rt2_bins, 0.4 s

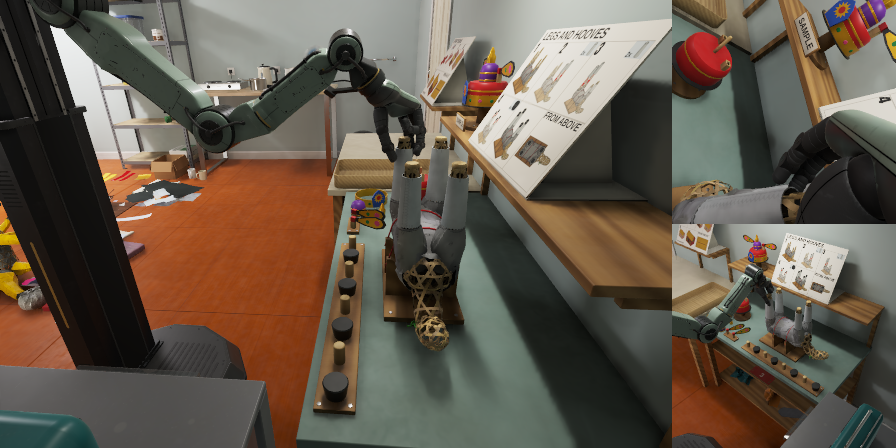R 811 17 315, 24 -24 -94, 71 70 0, 51, tips 19 21 149, 31 91 150, 8 91 150, -14 50 77. Base. Camera 759 -864 544, -12 89 -43, 99 11 -3

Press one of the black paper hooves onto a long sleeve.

0 128 127 140 128 128 128 141 128 128 128 128 129 128 128 128 128 128 128 128 128 128 128
